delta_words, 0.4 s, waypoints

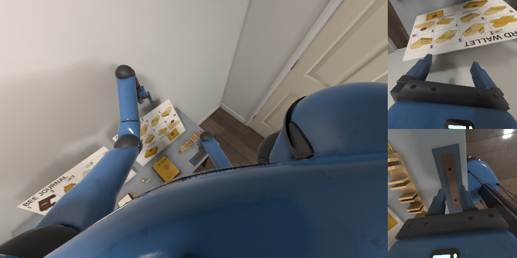R 71 901 296, 0 100 0, 72 0 -69, 36. L -300 614 476, 0 100 0, -93 0 -37, 94. Base. Camera 951, 0 89 46, 100 0 0

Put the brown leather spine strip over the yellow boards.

R left 2 down 37 near 4 cw 1 L right 0 B500500500
